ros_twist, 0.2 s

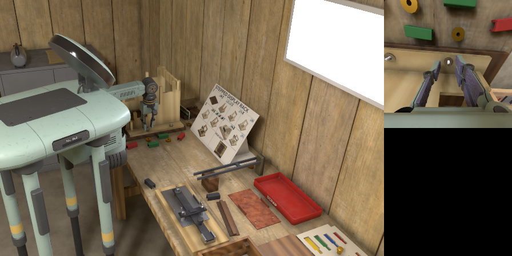R 665 308 66, 4 13 -99, -97 26 0, 33. Base. Camera -455 -1123 1051, 63 61 -48, 71 -70 4

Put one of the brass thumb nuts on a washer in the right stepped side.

twist: {linear: {x: 0.000, y: -0.017, z: 0.088}, angular: {x: 0.00, y: 0.00, z: 0.00}}
gripper: {position: 0.045}
cmd_vel: {linear: {x: 0.000, y: 0.000}, angular: {z: 0.00}}
